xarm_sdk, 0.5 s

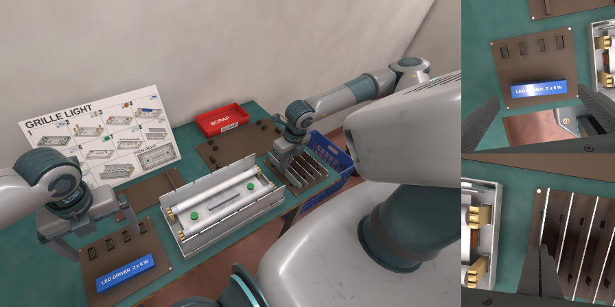R 430 -258 40, 0 0 -100, 3 -100 0, 1. L 395 343 167, 0 0 -100, 0 -100 0, 128. Base. Camera 54 221 734, 57 -37 -73, -51 -86 3
right.set_servo_cartesian([430.3, -258.0, 39.6, 180.0, 0.3, 1.8])
right.set_gripper_position(6)
left.set_servo_cartesian([394.5, 343.3, 166.7, 179.9, 0.1, 0.0])
left.set_gripper_position(850)
base.move(0.0, 0.0, 0.0)

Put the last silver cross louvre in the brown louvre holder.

right.set_servo_cartesian([430.6, -257.7, 24.3, 179.9, -0.1, 1.8])
right.set_gripper_position(146)
left.set_servo_cartesian([394.2, 343.3, 166.8, 179.9, 0.0, 0.0])
base.move(0.1, 0.1, 0.0)
